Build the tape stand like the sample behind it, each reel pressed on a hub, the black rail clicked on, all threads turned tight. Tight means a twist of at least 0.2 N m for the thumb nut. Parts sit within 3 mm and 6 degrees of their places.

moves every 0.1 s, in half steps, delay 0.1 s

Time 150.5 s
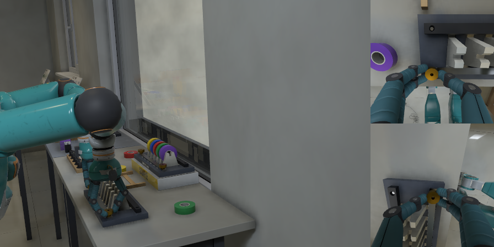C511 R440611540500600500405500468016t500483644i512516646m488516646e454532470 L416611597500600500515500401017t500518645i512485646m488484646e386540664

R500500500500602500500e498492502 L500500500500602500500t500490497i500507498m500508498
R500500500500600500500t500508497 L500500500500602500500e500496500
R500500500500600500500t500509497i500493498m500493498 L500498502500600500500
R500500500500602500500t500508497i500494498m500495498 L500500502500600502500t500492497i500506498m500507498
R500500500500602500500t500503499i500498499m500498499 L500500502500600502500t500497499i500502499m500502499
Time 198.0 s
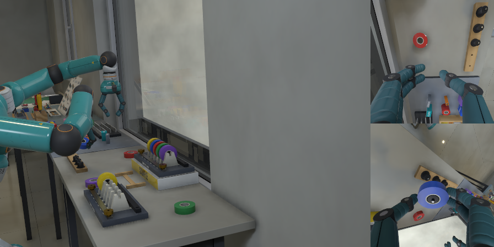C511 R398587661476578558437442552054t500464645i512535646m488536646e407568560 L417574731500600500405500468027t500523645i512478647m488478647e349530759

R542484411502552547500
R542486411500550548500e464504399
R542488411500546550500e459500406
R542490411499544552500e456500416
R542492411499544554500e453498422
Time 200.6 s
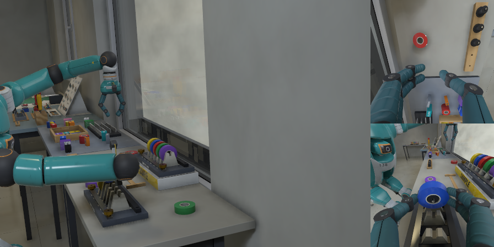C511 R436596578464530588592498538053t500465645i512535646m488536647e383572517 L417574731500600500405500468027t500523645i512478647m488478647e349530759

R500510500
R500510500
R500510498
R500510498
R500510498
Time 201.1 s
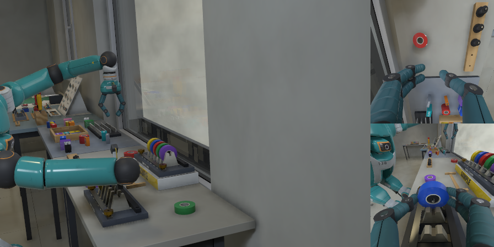C511 R436599578464531588592498538053t500465645i512535646m488536647e383574518 L417574731500600500405500468027t500523645i512478647m488478647e349530759

R500510498
R500510500
R500510502
R500510500
R500510500
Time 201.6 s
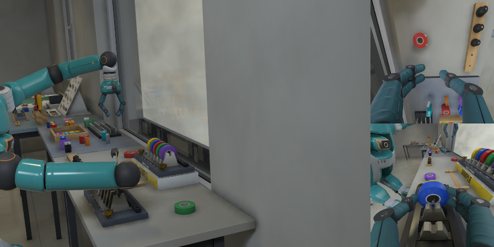C511 R436601578464530588592498538053t500465645i512535646m488536647e383575518 L417574731500600500405500468027t500523645i512478647m488478647e349530759

R500510500
R500512500
R500512500
R500510500
R498510500e500498500
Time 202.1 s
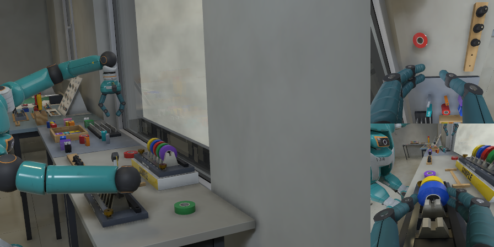C511 R436604578464530588592498538053t500465645i512535646m488536647e383576519 L417574731500600500405500468027t500523645i512478647m488478647e349530759

R500512500e500498500
R500510500
R500508500
R500500500 L500500500
hold
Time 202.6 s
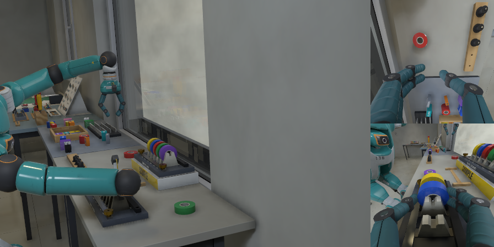C511 R436606578464530588592498538053t500465645i512535646m488536647e383576519 L417574731500600500405500468027t500523645i512478647m488478647e349530759

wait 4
Rt500521495i500484497m500484497
Rt500508498i500494499m500494499
Rt500499500i500501500m500501500
Rt500498500i500502500m500502500
Rt500497500i500503500m500503500
Rt500497500i500504500m500504500
Rt500495500i500504500m500504500
Rm500502500
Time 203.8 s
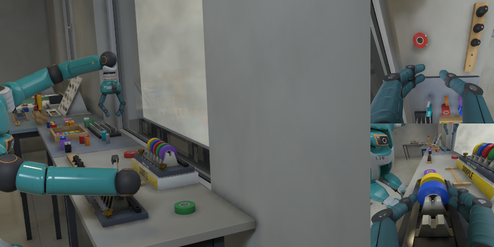C511 R436606578464531588592498538063t500460645i512539647m488540647e383576519 L417574731500600500405500468027t500523645i512478647m488478647e349530759

Rt500498500
hold
hold
hold
hold
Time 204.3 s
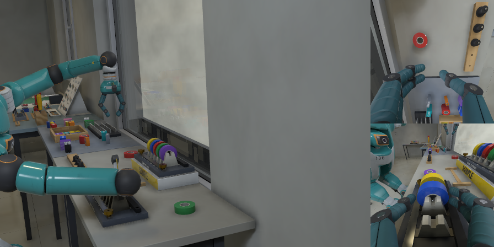C511 R436606578464531588592498538066t500458645i512541646m488541647e383576519 L417574731500600500405500468027t500523645i512478647m488478647e349530759

hold
hold
R503476490
R504450482
R484424484
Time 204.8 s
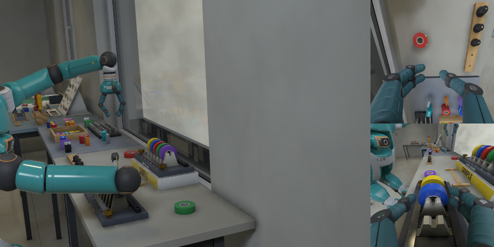C511 R436598575464530588592498538066t500458645i512541646m488541647e383574518 L417574731500600500405500468027t500523645i512478647m488478647e349530759

R459412489
R455432492
R464462495
R482486498
hold
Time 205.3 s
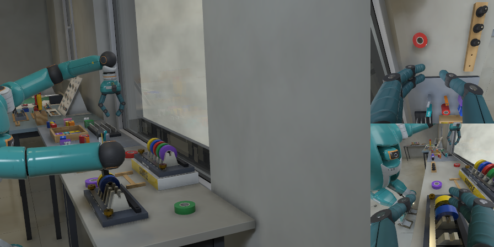C511 R427586574464531588592498538066t500458645i512541646m488541647e375565508 L417574731500600500405500468027t500523645i512478647m488478647e349530759

R500500500
hold
B500501501
B504505510
R500500500 B510513526
B516521543
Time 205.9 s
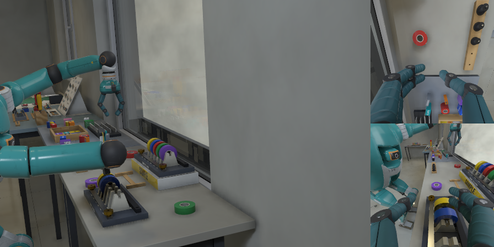C511 R430586581461530587591498542066t500458645i512541646m488541647e380565514 L414573737500600500406500465027t500523645i512478647m488478647e346530764

B520527554
R499500504500500500500 B522528556
B520526551
B514519539
B507510521
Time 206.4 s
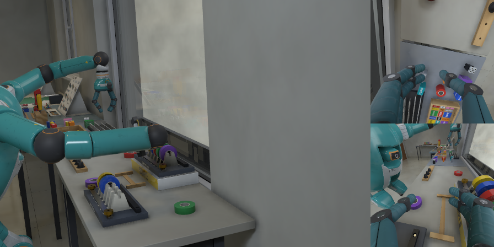C511 R445586626444531577581498559066t500458645i512541646m488541647e408566548 L398574776500600499415500447027t500523645i512478647m488478647e326530786

hold
hold
hold
hold
hold
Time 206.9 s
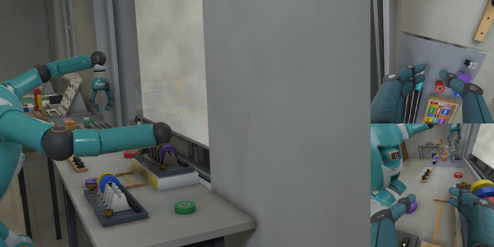C511 R444586625444530577581498559066t500458645i512541646m488541647e409565549 L398574775500600500415500447027t500523645i512478647m488478647e325530787

hold
hold
R498482518496500498500t500494500i500506500m500505500
R495468542493500491500
R490474577482500480500
R486490607472498468500
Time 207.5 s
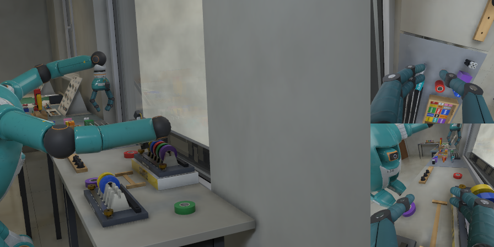C511 R444582632446537576581497559075t500453645i512545647m488545647e411563551 L398574775500600500415500447027t500523645i512478647m488478647e325530787

R482504623465498459500
R482514623461498457500m500501500e548472569
R482520623459496455500
R482522623457494454500
R482526623455494454500
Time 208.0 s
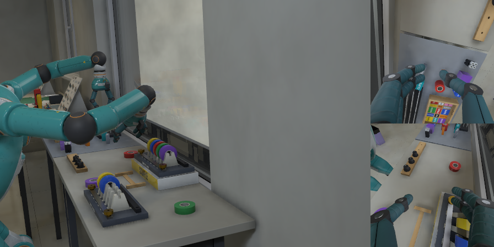C511 R439586668469581549574489566077t500452645i512546646m488546647e425557574 L398574775500600500415500447027t500523645i512478647m488478647e325530787

R482530625453492454500
R483532621453492456500
R483534621453492458500
R483538619455492460500e472466688
R483542617456492464500e446472691
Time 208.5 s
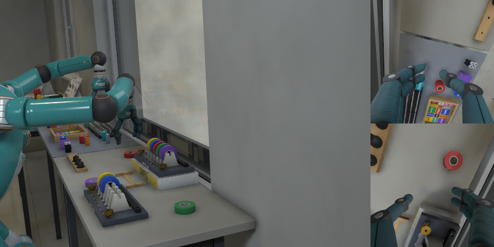C511 R435595698500599511565492575077t500452645i512546646m488546647e428548623 L398574775500600500415500447027t500523645i512478647m488478647e325530787

R484540607463494471500
R486540593471494476500
R491532567482496486500
R493526541493498495500
R497518520498500498500
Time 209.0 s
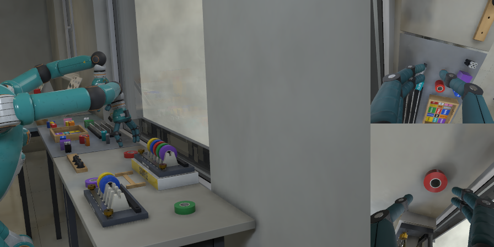C511 R432605722522596483561500579077t500452645i512546646m488546647e409548658 L398574776500600500415500447027t500523645i512478647m488478647e325530787

hold
hold
hold
hold
R498512500t500503500i500497500m500498500
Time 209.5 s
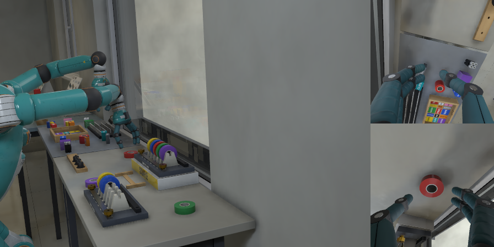C511 R432606723522596483561500579077t500452645i512546646m488546647e408549659 L398574775500600500415500447027t500523645i512478647m488478647e325530787

R498524498t500506500i500495500m500495500
R501538496t500502500i500498500m500498500
R505544495t500509500i500493500m500493500
R505534495t500499500i500501500m500501500
R504522497
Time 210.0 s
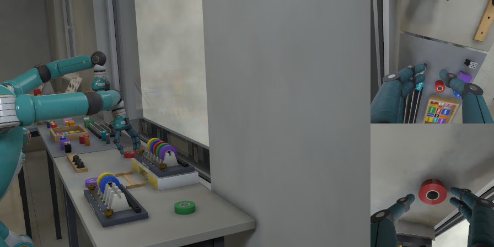C511 R432615722522596483561500579065t500459645i512541647m488541647e408554658 L398574775500600500415500447027t500523645i512478647m488478647e325530787

R502510498i500503500
hold
R500502500500500502500
hold
Ri500502500
